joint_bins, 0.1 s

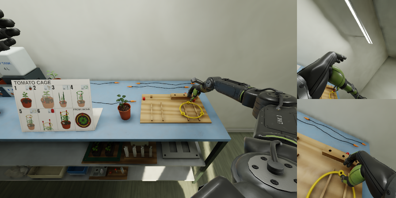R joints 63 75 -79 58 96 -36 20, 515 -625 888, 12 24 -96, 83 -56 -4, 33, tips 15 23 124, 23 70 126, 7 71 125, -10 40 66, -22 39 60. L joints 52 17 2 116 92 -66 66, 400 74 1380, -33 -94 7, -90 29 -34, 96, tips 15 12 123, 21 -106 124, 4 -106 125, -13 -107 122, -28 -104 102. Torso joints 448. Base. Head -30 40. Camera 96 -45 1427, 66 -38 -64, -50 -87 0

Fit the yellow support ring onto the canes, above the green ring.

125 126 127 127 128 132 129 86 128 128 128 128 128 128 128 128 128 128 128 128 128 128 128 128 128 128 128 128 128 128 255 128 128 128 128 128 128 128 128 128 128 128 128 128 128 128 128 128 128 128 128 128
